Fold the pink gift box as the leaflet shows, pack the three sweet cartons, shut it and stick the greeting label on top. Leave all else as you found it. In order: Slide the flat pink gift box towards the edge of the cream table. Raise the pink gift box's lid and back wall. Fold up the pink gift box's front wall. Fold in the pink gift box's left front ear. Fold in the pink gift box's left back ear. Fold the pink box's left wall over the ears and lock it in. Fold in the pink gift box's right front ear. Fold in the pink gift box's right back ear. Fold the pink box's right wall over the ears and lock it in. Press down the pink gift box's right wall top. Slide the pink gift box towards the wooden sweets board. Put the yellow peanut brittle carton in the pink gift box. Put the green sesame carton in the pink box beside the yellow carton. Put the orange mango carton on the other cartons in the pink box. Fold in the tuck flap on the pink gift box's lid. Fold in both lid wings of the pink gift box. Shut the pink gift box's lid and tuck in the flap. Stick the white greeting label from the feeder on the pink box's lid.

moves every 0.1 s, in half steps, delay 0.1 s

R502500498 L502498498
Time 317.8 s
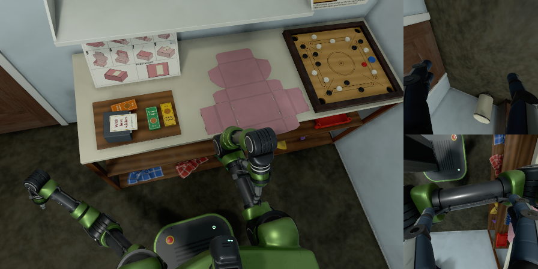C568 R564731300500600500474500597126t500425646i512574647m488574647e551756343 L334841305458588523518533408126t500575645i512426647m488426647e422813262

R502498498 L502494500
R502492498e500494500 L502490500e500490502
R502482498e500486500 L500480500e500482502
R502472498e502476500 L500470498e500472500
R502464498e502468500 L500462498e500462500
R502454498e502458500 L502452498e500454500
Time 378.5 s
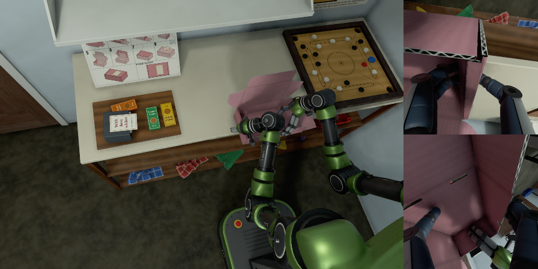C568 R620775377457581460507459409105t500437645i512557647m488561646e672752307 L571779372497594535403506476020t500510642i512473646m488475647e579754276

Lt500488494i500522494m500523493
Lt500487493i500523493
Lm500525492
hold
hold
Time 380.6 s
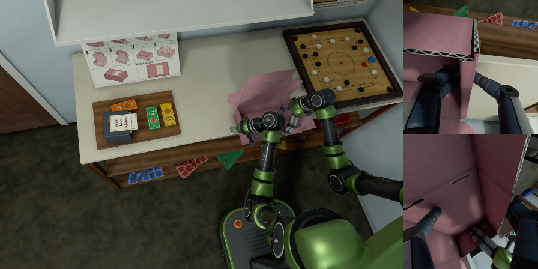C568 R619775377458581460506458409104t500439645i512557647m488562646e672752307 L570778372492594533403500476004t500505640i512484645m488484646e580754277

Lt500490495i500511496m500514495
Lt500491496i500510496m500513495
Lt500488495i500511496m500515495
Lt500485492i500514495m500517493
L502496500500500502500
L502502500500500506500t500484490i500515494m500518492
L504506500497500510500
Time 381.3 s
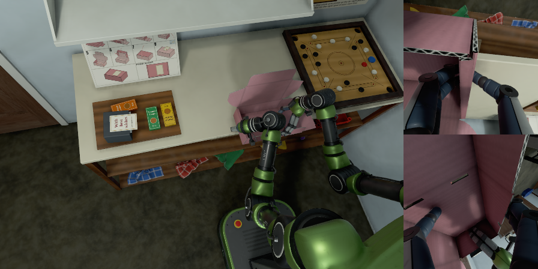C568 R619775377457581460507458409104t500439645i512557647m488562646e672752307 L570777372491594533403499476004t500505641i512484646m488484647e580754277

L504512500497500514500
L506512500497500516500
L506514500497500518500
L504520500495500518500
L504524500495500516500i500514495m500517494
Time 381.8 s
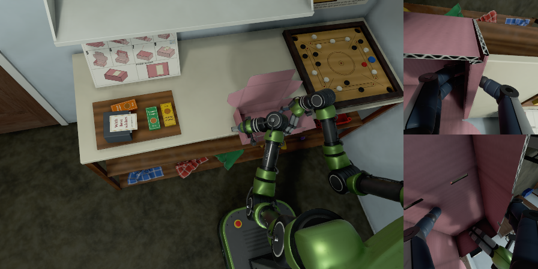C568 R619775376457581460506458409104t500438645i512557647m488562646e672752307 L570778372482593532404489476004t500506640i512484645m488485646e582754278

L504528500495500516500
L504534500495500514500t500485493i500517494m500520492
L502538500493502510500
L500538500494502506500
hold
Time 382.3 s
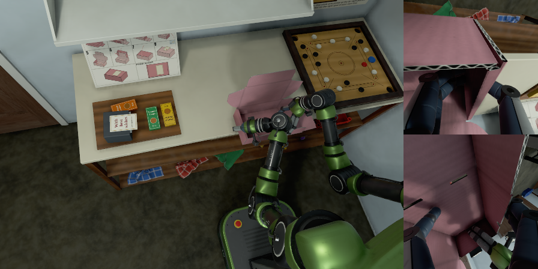C568 R620775376457581460507458409105t500437645i512557647m488561647e672752307 L571779372474592531405481476004t500508642i512487644m488488645e583753278

L496532498
hold
hold
hold
R504520494 L496528498496500500500
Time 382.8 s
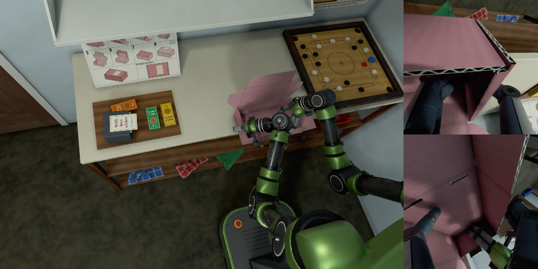C568 R620775376457581460507458409105t500437645i512557647m488561647e672752307 L571780372473591531405480476004t500510642i512488643m488490644e583753279

R504508494 L494522498499500490500
R506494494 L494514496501500480500
R507476490 L494506496502500470500
R505456486 L496500496504500468500t500483492i500511496m500513495
R501440488t500502500i500503499m500501499 L496498496503500476500t500487495i500507498m500510497
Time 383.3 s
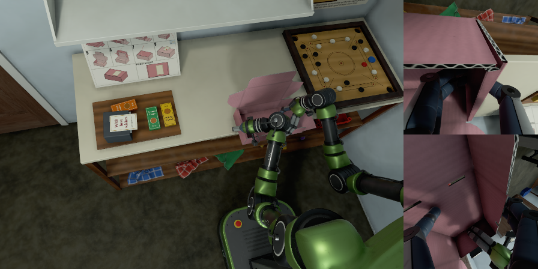C568 R620774375458580457505455411104t500437645i512557647m488559647e672752308 L571779372482593532403489476004t500510642i512488644m488489644e582754278

R507438488496502500500 Lt500492497i500505499m500507498
R543450486492512508500 Lt500498499i500502499m500503499
R583466480485524517500t500503500i500498500m500498500 Lt500500499i500501499m500501499
R618494474481538527500t500505501i500496501m500496501 Lt500502500i500500499m500500499
R630514469478548533500t500504500i500496500 L502496498t500503500i500498499m500499499
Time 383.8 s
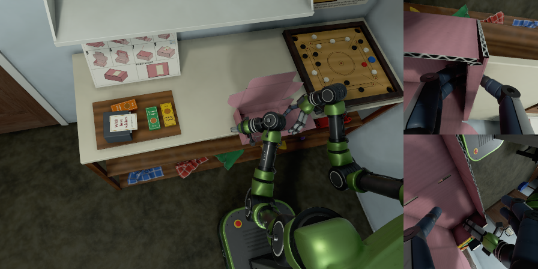C568 R629762373450575456500449414102t500440645i512559646m488559646e676753307 L571779372492594534403500476007t500511643i512487645m488487646e580754276

R628526461476552535500t500505501i500496501m500495501 L500470496502502500500t500504500i500497499m500497499
R617528454474554537500t500511501i500492501m500491501 L500438492504504502500i500497500
R591528443472552539500t500502500i500498500m500499500 L501412486510510507500t500508502i500494502m500493501
R556528433472546539500t500510500i500492500m500494500 L505404480516514509500t500508502i500494502m500493502
R499526438476536535500t500497499i500501499m500502499 L517416483516518503500t500508502i500494502m500494502
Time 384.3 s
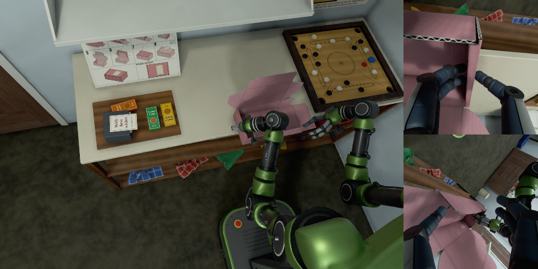C568 R653767365419550469485431429086t500449646i512552647m488552647e685758287 L571769371491593537402499479018t500517644i512482645m488482645e581754276

R452524453481524527500 L532436494510518495500m500496501
R447516473489514515500 L553480517497520478500t500503501
R467508488 L574522540486522461500
L585556554479522451500i500499500
L585570554477522449500
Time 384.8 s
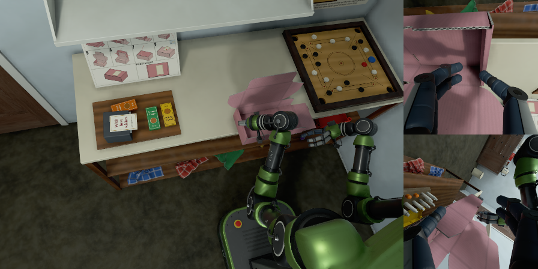C568 R647770357409534477486422439089t500447645i512552646m488553647e683759276 L580761372504592540401508492029t500524645i512478646m488477646e582753279

L558568543479520449500
L527562529482518453500
L503556516490510465500
Ri500499500m500499500 L496554506495506482500
L498544500
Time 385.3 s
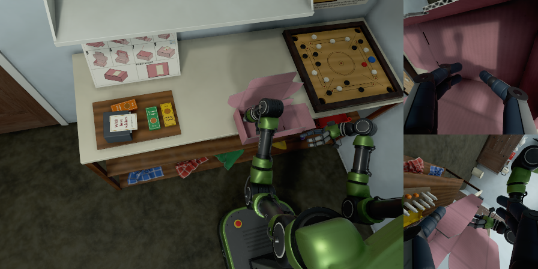C568 R647770357409534478486422439089t500446645i512552646m488553647e683759276 L591776382541588524409542502030t500524645i512477646m488477647e578750287

L500532498
L500518496
Lt500503501
L502514496
Lt500506502
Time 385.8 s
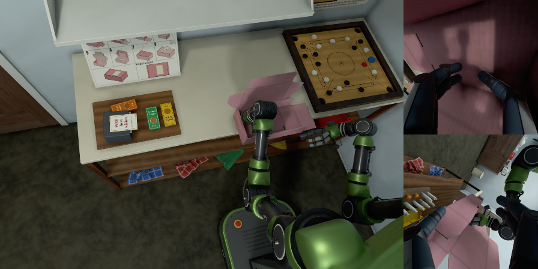C568 R647770357409534478486422439089t500446645i512552646m488552647e683758276 L591780382542587524410543503026t500520644i512477646m488477647e578751286

hold
Lt500508503
R493500516 Lt500509503
R482504543502498500500 Lt500510503
R468504568
R454502578502498500500 Lt500511504
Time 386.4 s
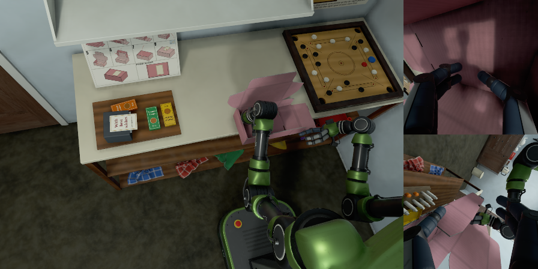C568 R645771361409534477487422438089t500446645i512552646m488552647e684758279 L591780382542588524410543503027t500521644i512477646m488477647e578751286

R438498569t500501500 Lt500512504
R421496552
R413496524 Lt500513504
R408498495
R416500466 Lt500514503
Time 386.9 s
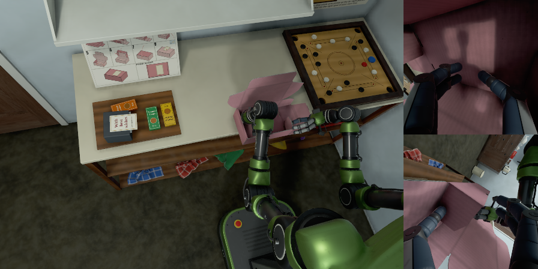C568 R630770372409534476487423438088t500447645i512552646m488552647e683757291 L591779382542588524410542503027t500521645i512477646m488477647e578751286

R429502440 Lt500515503
R449500439
R472500459t500499500 Lt500516503
hold
Lt500516503
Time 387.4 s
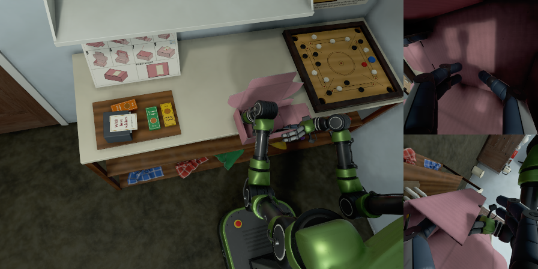C568 R619771362409535477486423438089t500446645i512552646m488552647e682758282 L591779382542588524410543503028t500522645i512477646m488477647e578751286

R511500517t500501500 Lt500517503
R534500548
R565498563 Lt500518503
R593498555
R602496543 Lt500518503
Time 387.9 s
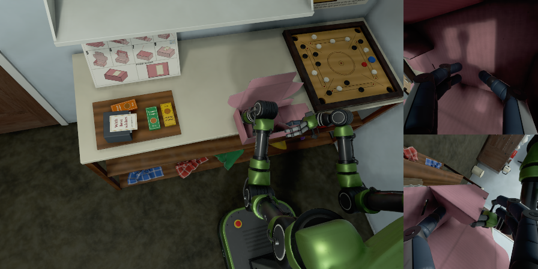C568 R625771370409534477487423438088t500447645i512552646m488552647e682758287 L591779382542587524410543503028t500522645i512477646m488477647e578751287

R594494545 Lt500519503
R573492568
R551492597502500500500 Lt500519503
R534496618 Lt500519503
R527500630
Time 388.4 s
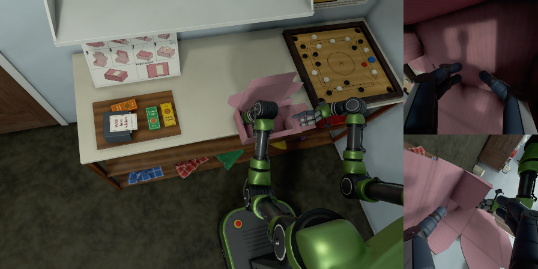C568 R641769384409534477488423438088t500447645i512552646m488552647e685755300 L591779382542587524410543503029t500523645i512477646m488477647e578751287

R515502627500502498500 Lt500520503
R500500620500502498500
R472502585
R444504535 Lt500520503
R438508497
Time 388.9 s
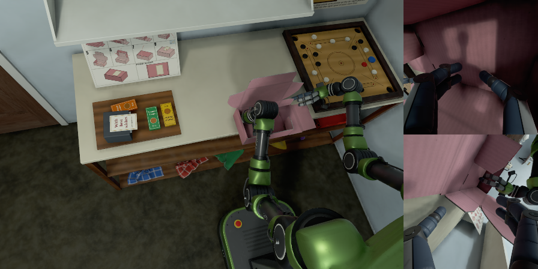C568 R640770409409534477488423438088t500447645i512552646m488552647e685744325 L591779382542588524410543503029t500523645i512477646m488477647e578751286

R455504486 Lt500521503
hold
R494500498500500500500
Lt500521503
hold
hold
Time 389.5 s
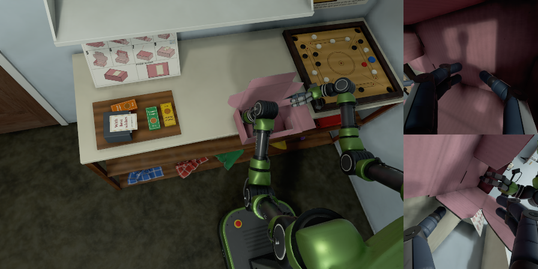C568 R635771407409534477487423438088t500447645i512552646m488552647e683746323 L591779382542588524410543503030t500524645i512477646m488477647e578751286

Lt500522503
R496500500
R496500502
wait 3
R500500468
R499500436
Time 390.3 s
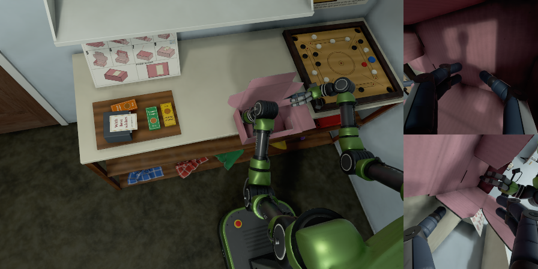C568 R634771407409534477487423438088t500447645i512552646m488552647e683745323 L591779382542587524410543503030t500524645i512477646m488477647e578751286

R493500411 Lt500523503
R481498407
R458496414
R438498427
R420498452
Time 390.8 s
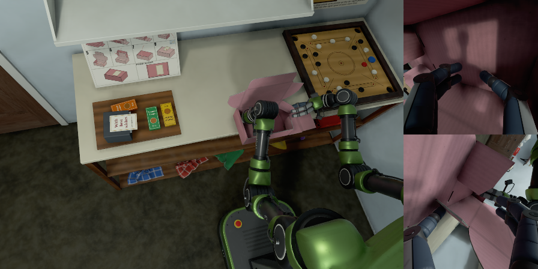C568 R631770390409534478486423437089t500446645i512552646m488552647e682754305 L591779382542587524410543503030t500524645i512477646m488477647e578751287

R411500477
R407500509
R414502530
R440502531t500501501
Lt500523503
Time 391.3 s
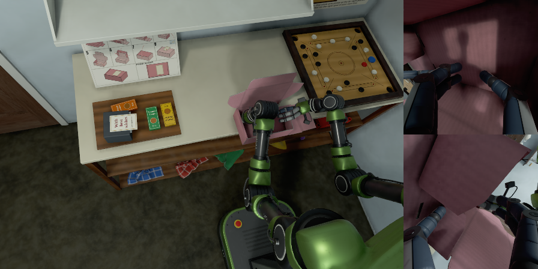C568 R614771388409534477487423438088t500447645i512552646m488552647e677753307 L591779382542587524410543503030t500524645i512477646m488477647e578751287

hold
R504500498
R535498482
R570498468
R599498477
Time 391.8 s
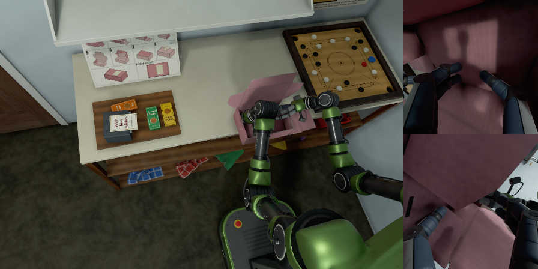C568 R614771388409534477487423438087t500448646i512552646m488552647e678753305 L591779382542587524410543503030t500524645i512477646m488477647e578751287

R610496500t500500499
R614490502498502502500t500499499
R611480484494504504500
R601480437481512511500
R589484398471520519500t500498500i500502500m500501500
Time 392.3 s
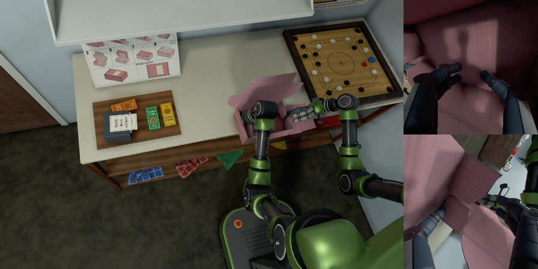C568 R636769386408533478487422439088t500447645i512552646m488552647e683754303 L591779382542587524410543503030t500524646i512477646m488477647e578751287

R576502380463528524500
R568520387461530526500
R560556417458532530500m500501500
R555592447460534530500
R549624475460534530500
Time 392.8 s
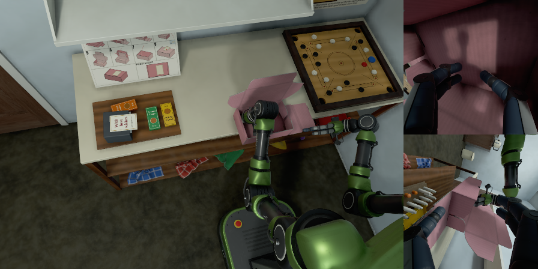C568 R655772365401512493492407465091t500445645i512553646m488553647e685758279 L591779382542587524410543503031t500525646i512477646m488477647e578751287

R547644488462536530500t500498500i500502500m500503500
R544652494462536530500
R540646500462536528500i500502500
R520604537471526519500
R498556578484516509500
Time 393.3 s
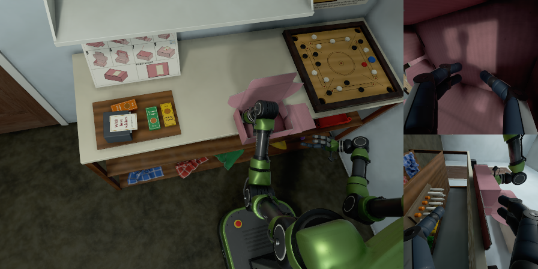C568 R664798364402492516507401490094t500444645i512555647m488555647e685758279 L591779382542587524410543503031t500525646i512477646m488477647e578751287

R483518597
R479502587496504500500
R485496555
hold
R498498508500500498500
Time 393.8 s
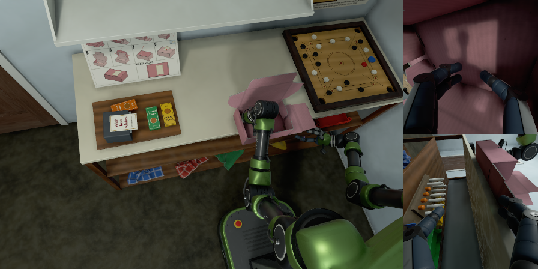C568 R662805380404489524511401498095t500444645i512555647m488556647e690756294 L591779382542588524410543503031t500525646i512477646m488477647e578751287

hold
R498500500
hold
R498484500
R500454500500496500500 L496522498
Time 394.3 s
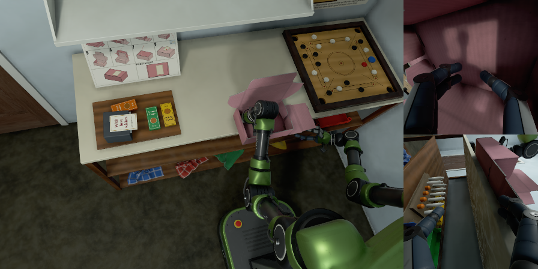C568 R662805381403489524510401498095t500444645i512555647m488556647e690756294 L591779382542587524410543503031t500525646i512477646m488477647e578751287

R498424500500492500500
R490408499500490498500 Lt500522502
R480404499502488496500
R472404499505486490500
R464404500507484486500t500503500i500499500m500498500 Lt500522503
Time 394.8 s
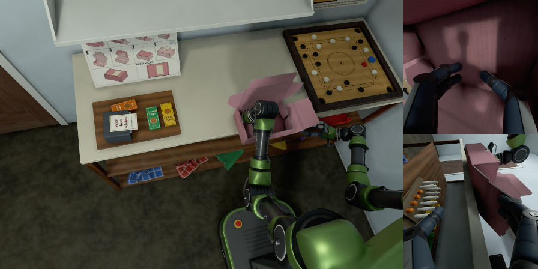C568 R660787380402492517508400497094t500444645i512553647m488556647e688757290 L591779382542588524410543503030t500524645i512477646m488477647e578750287

R454408498507484480500t500507500i500496500m500495500
R444414499509482476500t500501500i500501500m500498500 Lt500523503
R434422499511482473500i500504500
R428432502514482469500t500499500i500504500m500499500
R426442504516484465500m500499500
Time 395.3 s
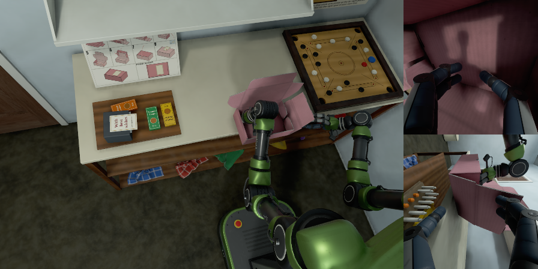C568 R648770379401509504490401490090t500446645i512552647m488553647e686757291 L591779382542588524410543503030t500524645i512477646m488477647e578750287

R427452510518486463500
R429462512520488459500
R439472517520492457500t500503500i500499500m500498500
R451482523522494457500t500507500i500495500m500495500 Lt500524503
R464492530522496457500t500512500i500490500m500491500
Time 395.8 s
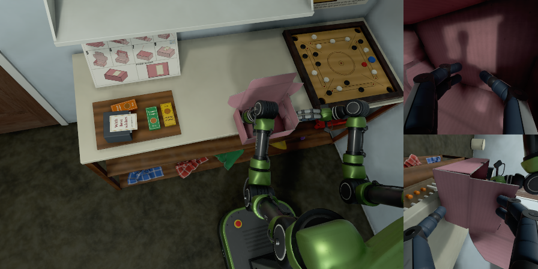C568 R635762382407538500464411474085t500449645i512551647m488551647e683756297 L591779382542588524410543503030t500524645i512477646m488477647e578750287

R472498535522498457500t500499500i500499500m500499500
R474500537524498455500t500496500m500502500
R474502535524498455500
R471504527522502455500t500499500i500499500m500501500
R464510508518510455500t500501500m500499500
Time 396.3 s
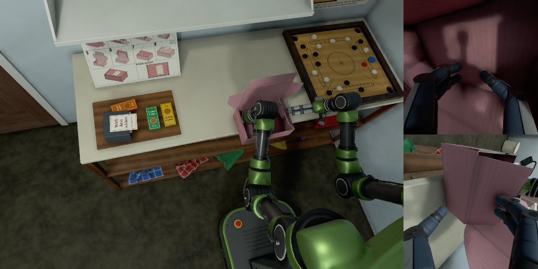C568 R630763389423564507440432459084t500449645i512551646m488549647e678754302 L591779382542588524410543503030t500524645i512477646m488477647e578750287

R458514494518516455500t500503500m500498500
R457518484516520457500t500511500i500491501m500491500 Lt500524504
R465516484514516465500t500521498i500485500m500484499
R478512491507510476500t500522497i500483499m500482499
Rt500494500i500503500m500504500 Lt500524503
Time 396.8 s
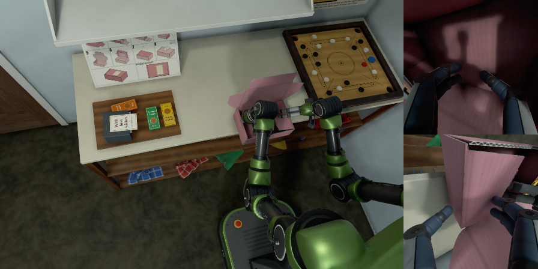C568 R623766387445580523420456460053t500467644i512539646m488536646e672755299 L591779382542587524410543503030t500524646i512477646m488477647e578750287

R498504500500502496500t500485501i500508500
Rt500482501i500511500
Rt500493500i500507500
Ri500504500 Lt500525502
Rt500501500
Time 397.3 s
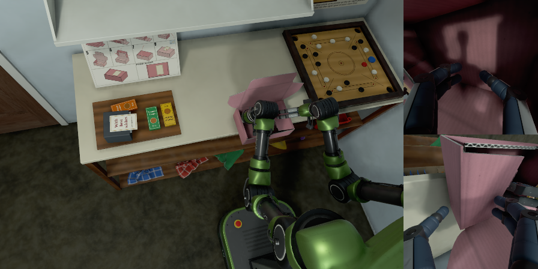C568 R623766387446581523419457460078t500452645i512548646m488545647e672755299 L591779382542587524410543503030t500524646i512477646m488477647e578750287

R498502502
R498504502i500499500
hold
Ri500498500
Ri500497500
Ri500496501
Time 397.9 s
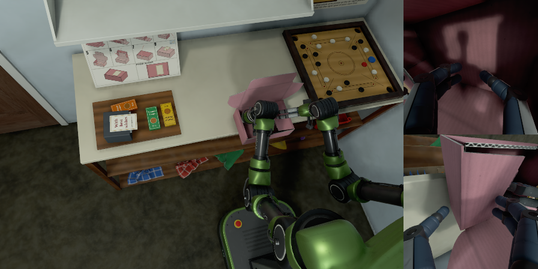C568 R623766387446581523419457460078t500453645i512550646m488545646e672755299 L591779382542587524410543503030t500524646i512477646m488477647e578750287

Lt500525502
Rt500503500i500494500m500497500
R496506498502504492500i500495500
R494512496505508484500t500506500m500495500
R492516494505510478500i500495500m500496500
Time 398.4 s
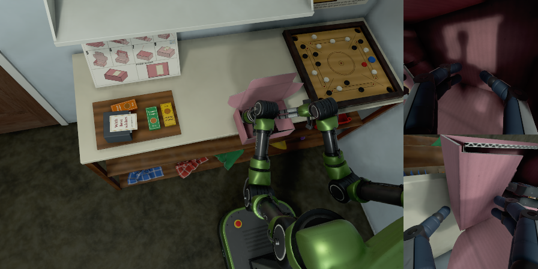C568 R623767387448582524418459461073t500455645i512547646m488543646e671755299 L591779382542587524410543503030t500524645i512477646m488477647e578750287

R492518494505510476500t500505500i500495500m500495500
R492516494505510478500t500504500i500495500m500495500
R494516494505508478500t500505500i500499500m500495500
R496518496503510478500t500505500i500501500m500495500
R496522496501510476500t500504500i500496500m500497500
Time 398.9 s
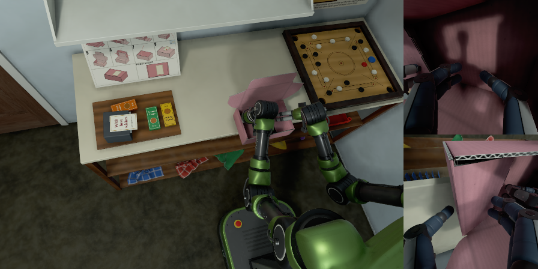C568 R622770386463588531410474466061t500462645i512543646m488537647e669755298 L591779382542587524410543503030t500524645i512477646m488477647e578750287

R498524498499508478500t500504500i500494500m500498500
R500524498499508480500i500494500
R502522500499506484500 Lt500526503
R504522500499506486500t500505499i500494500m500495499
R506522500499504486500i500494500
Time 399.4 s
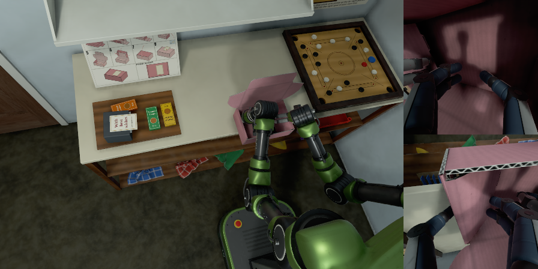C568 R623775385479592533405488472052t500467645i512539646m488534646e666754298 L591779382542587524410543503030t500524645i512477646m488477647e578750287

R506520500499504488500t500504499i500494500m500495499
R508518500499504490500t500504500i500495500m500496500
R508516502498502492500i500495500m500496500
R508514502498502492500t500503500
R508512502498502492500t500503500i500495500m500496500
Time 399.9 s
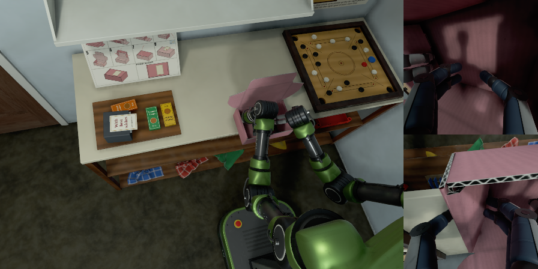C568 R625779386486594532404495474040t500473644i512533646m488528646e665754299 L591779382542587524410543503030t500524645i512477646m488477647e578750287

R510510503500504492500t500503500m500496500
R510508503500504492500t500504500i500495500m500495500
R510508503t500504499i500495499m500494499
R510506503t500505499i500494499m500493499
R514506503t500505499i500493499m500492499
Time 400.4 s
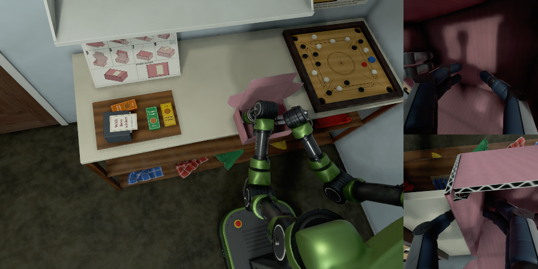C568 R626780386491594533403499476033t500479644i512530646m488527646e665754299 L591779382542587524410543503030t500524645i512477646m488477647e578750287

R516506505500500500500t500504499m500491499
R518506505500500502500t500504499i500492499
R520506505498500504500t500503499i500491499m500489498
R522506505498502504500t500503499i500489498
R522506505498502504500t500503499m500486497
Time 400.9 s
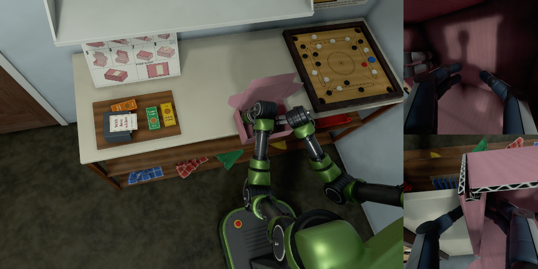C568 R628780386488594532403496475031t500484643i512533647m488530647e666754298 L591779382543587524410543503030t500524645i512477646m488477647e578750287

R520506505t500503499i500486497m500484497
R518506505t500503499i500485497
Rt500503499i500483497m500481496 Lt500527503
Rt500503499 Lt500528503
Ri500482496m500480495
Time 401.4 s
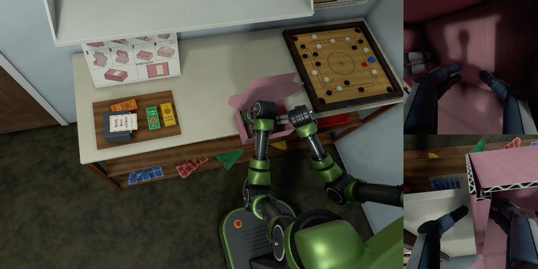C568 R629780387486594532403494475028t500488641i512534647m488532647e667754298 L591779382543587524410543503030t500524645i512477646m488477647e578750287

Rt500502499i500481496m500479495
Rt500503499
Rt500503498i500481496m500479495 Lt500528502
R514504503500502500500m500479495 L498522496
R518504505t500502499i500482496
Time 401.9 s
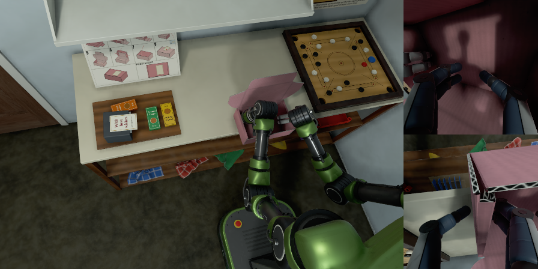C568 R629780387486594532403494475021t500491640i512530646m488528646e667754298 L591779382543587524410543503030t500524646i512477646m488477647e578750287

R520504505498502502500t500502499i500483495m500480494
R522504505498500504500t500502499i500484495m500480494
R522502505t500507498i500480495m500477494 Lt500528502
Rt500507498i500483495m500478494
R514500503500502500500t500506498i500482495m500477493 Lt500529502
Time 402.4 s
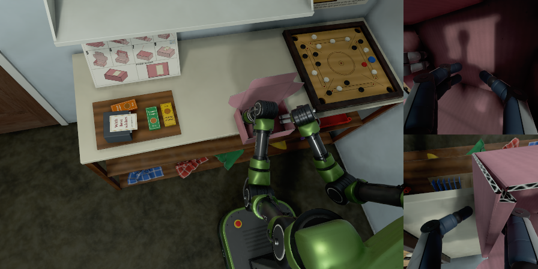C568 R631780387483594531404491475009t500498637i512523646m488523646e668755298 L592779382543587524410543503030t500524645i512477646m488477647e578750287

hold
Ri500483494
hold
L496522494496498500500
hold
Lt500530502
R510500501500502498500
R500500500503502490500
R488500499505500482500
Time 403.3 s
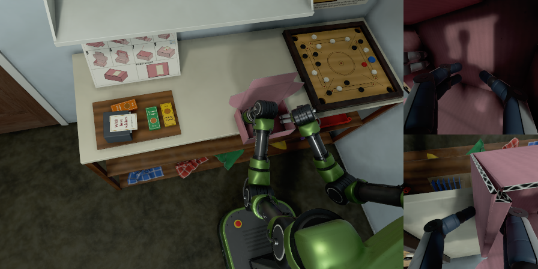C568 R631780387484594531404492475005t500500637i512521645m488522646e668755298 L592779382543587524410544503030t500524645i512477646m488477647e578750287

R486494499505500482500i500484495
R488490499t500506498i500484495m500480493 Lt500530502
R494486500t500509496i500487496m500483494
R496482500t500511495
Rt500513494i500487496m500484494
